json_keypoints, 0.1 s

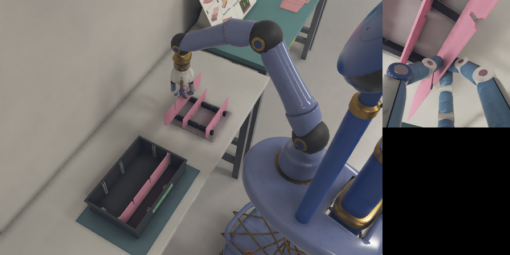R 568 55 99, 1 1 -100, 97 24 1, 3, tips 0 -13 147, 6 3 147, -7 4 147. Camera -152 764 1197, 42 -44 -79, -72 -69 0
{"arm": {"points": [567.1, 54.1, 219.1, 557.0, 52.1, 99.0, 579.0, 57.6, 99.2], "thumb": [0.0, -12.9, 147.1], "index": [6.2, 3.5, 147.3], "middle": [-7.1, 3.8, 147.4]}}

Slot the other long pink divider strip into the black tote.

{"arm": {"points": [566.8, 56.3, 260.9, 546.1, 51.7, 140.7, 588.7, 62.3, 141.0], "thumb": [0.0, 15.1, 128.1], "index": [-26.8, -15.5, 115.4], "middle": [24.9, -14.2, 116.4]}}
